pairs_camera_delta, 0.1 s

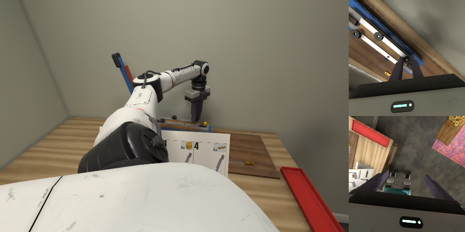R 372 140 -23, 0 85 53, 18 52 -83, 128. L 112 11 813, 0 85 53, 77 -34 54, 25. Base. Head 80 32. Camera 566, 0 -85 -53

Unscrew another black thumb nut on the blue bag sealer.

R: position x=+0 y=+0 z=+0 | L: position x=+1 y=-1 z=+1 rotation rx=+0.0 ry=-23.3 rz=-14.6 grip=-12 | base forward=+0 left=+0 turn_left=+0.0
